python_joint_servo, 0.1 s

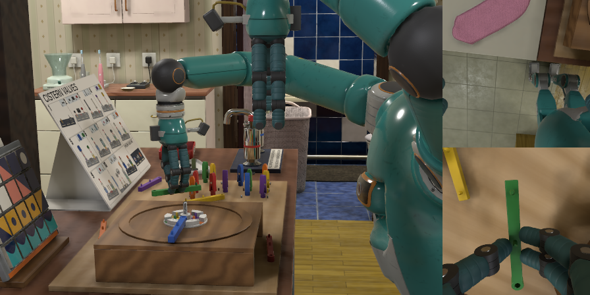R joints 116 71 -79 93 105 -90 -70, 540 -230 79, -3 4 -100, -47 88 5, 6, tips 0 -13 145, 12 10 146, -12 10 146. L joints 168 94 -96 108 -48 116 -35, 345 296 324, 0 0 -100, 0 -100 0, 126, tips 0 75 145, 12 -74 147, -12 -74 147. Torso joints 393. Base. Camera 353 1223 466, 6 -98 -20, -100 -6 -2
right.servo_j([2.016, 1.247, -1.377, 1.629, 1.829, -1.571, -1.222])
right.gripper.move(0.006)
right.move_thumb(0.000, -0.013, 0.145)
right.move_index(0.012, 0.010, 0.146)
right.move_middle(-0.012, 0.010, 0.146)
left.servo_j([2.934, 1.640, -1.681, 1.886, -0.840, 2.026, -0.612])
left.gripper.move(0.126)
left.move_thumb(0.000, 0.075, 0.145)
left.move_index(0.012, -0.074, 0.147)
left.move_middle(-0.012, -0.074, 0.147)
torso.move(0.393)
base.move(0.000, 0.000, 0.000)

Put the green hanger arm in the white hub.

right.servo_j([2.057, 1.203, -1.372, 1.624, 1.843, -1.581, -0.851])
right.gripper.move(0.000)
right.move_thumb(0.000, -0.001, 0.139)
right.move_index(0.012, 0.002, 0.143)
right.move_middle(-0.012, 0.002, 0.143)
left.servo_j([2.933, 1.640, -1.682, 1.886, -0.841, 2.026, -0.612])
